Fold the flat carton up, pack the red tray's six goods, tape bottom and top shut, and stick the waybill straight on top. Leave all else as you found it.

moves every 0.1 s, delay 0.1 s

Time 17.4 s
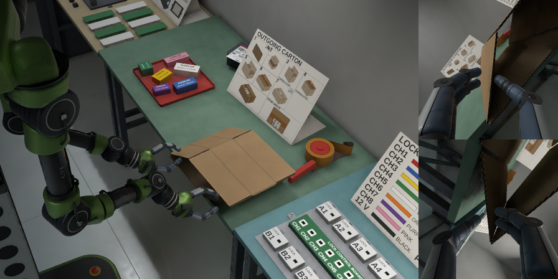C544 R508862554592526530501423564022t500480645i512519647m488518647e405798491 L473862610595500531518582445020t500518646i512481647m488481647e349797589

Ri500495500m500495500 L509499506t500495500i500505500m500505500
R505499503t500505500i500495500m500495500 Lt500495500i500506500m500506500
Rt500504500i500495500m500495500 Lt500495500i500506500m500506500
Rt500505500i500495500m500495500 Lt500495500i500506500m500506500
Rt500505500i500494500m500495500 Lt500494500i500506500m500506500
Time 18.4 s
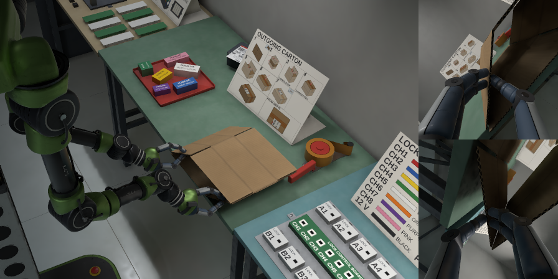C544 R511862556592526530501423564000t500490645i512507647m488507646e407798493 L476862612595500531518582445000t500508645i512493646m488493646e351798589

R496494505492496490500t500528482m500478488 L496494505490501495500t500471481i500523487m500523487
R492488509485492481500i500478488 L492488510480502490500t500472482
R489484514479487473500 L489484516472503485500
R488483516477483469500 L487482519469503483500
R488484518475480469500 L486483522468504482500
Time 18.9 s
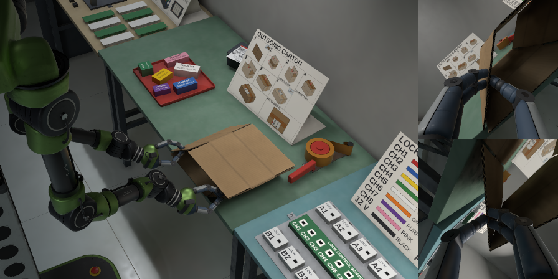C544 R509859559593512536479437575000t500492644i512507646m488506645e407798493 L474859615596497529524565428000t500507644i512494646m488493646e351798589

R487486520474478470500 L485485523468504482500
R486488521473477472500t500526484i500476487 L485488524468504481500
R485490521472477474500 L485490524468504481500
R486490521471478477500 L485491524468504481500
R487488520471482481500t500524485 L486489523470503484500
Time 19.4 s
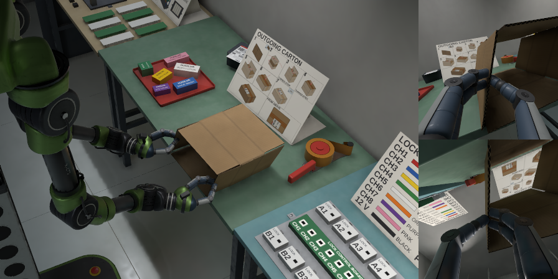C544 R504853568578496562438484577000t500493643i512508646m488506645e408798494 L469853624595486528530520407000t500508644i512494646m488492646e359798592

R492479516477488491500t500524486i500474485m500478488 L491480517477502492500
R497468510484493501500 L496468511484501501500
R500459505489497508500 L500459505489501508500
R501454503491499512500 L501454503490501511500
R504448504490500515500 L504447504490500515500
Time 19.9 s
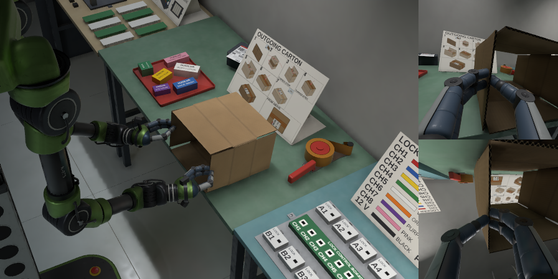C544 R502843573569511572427508568000t500494642i512508647m488507646e401797486 L467843631595491530530492405000t500508644i512494646m488492646e352798587

R507442507489500518500 L507441506489500517500
R510438510487499521500t500522487m500477487 L510437509487500520500
R512439513485499523500 L512437511485500522500
R514444515484498525500 L515442513484500524500
R515450517484498526500 L517448515484500524500
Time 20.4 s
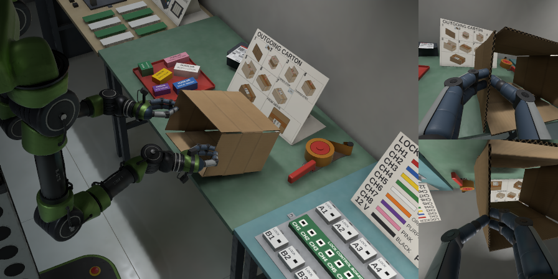C544 R506820576563540566428499569000t500494642i512508646m488507646e403798488 L471821633593523528532485407000t500508644i512494646m488493646e346797583

R517458518484498527500 L519456516484500525500
R519464518484498527500 L521462517484500525500
R522470519483499527500 L523468518483500526500
R523475519483499527500 L524474518483500526500
R525481520483500527500 L525480519483500526500
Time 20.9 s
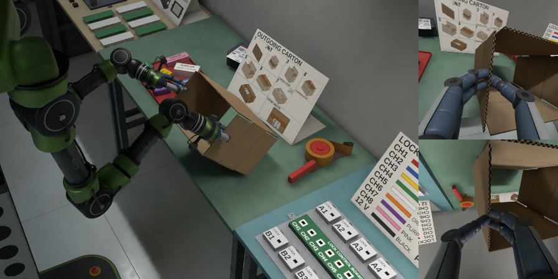C544 R514805583540574555429487570000t500494642i512508646m488507646e425794511 L479805640578560519539478411000t500508644i512494646m488493646e365797597

R526486520483500527500 L526486519483500526500
R528493520484500527500t500522488i500473484 L528493520484500526500
R529499520484500526500 L529499520484500526500
R529505519484500525500 L529505520484500525500
R527510518485500524500 L527509519485500523500
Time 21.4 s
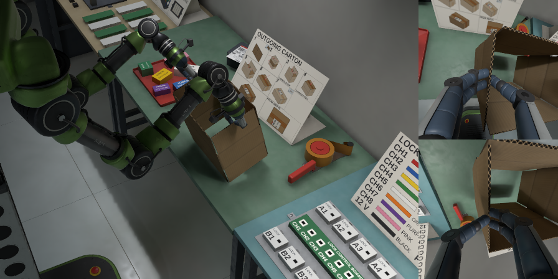C544 R526803592504594533437477574000t500494642i512508646m488507646e452775532 L492803649546589500549475417000t500508644i512494646m488493646e391787616

R522510514488500519500 L522510515488500519500
R512507508493500512500
hold
L499498499499500501500
Rt500521489i500473483m500476486
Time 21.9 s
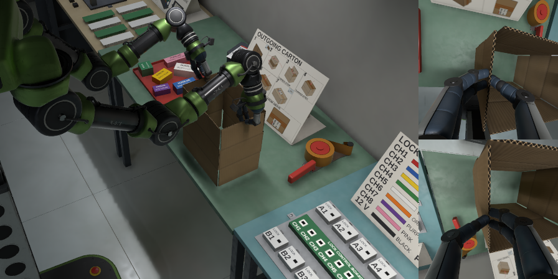C544 R532806596487596523442474577000t500494642i512508646m488507646e463761541 L497806653530595491554475419000t500508644i512494646m488493646e402779623

hold
hold
L501500500
hold
hold
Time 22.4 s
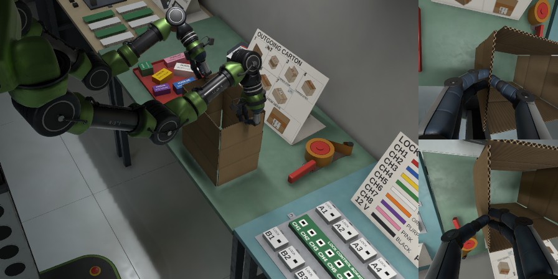C544 R532806596487597523442474577000t500494643i512508646m488506646e463761541 L497806653530595491554475419000t500508644i512494646m488493646e402779623

R499499498
L498498498499499499500
hold
hold
hold
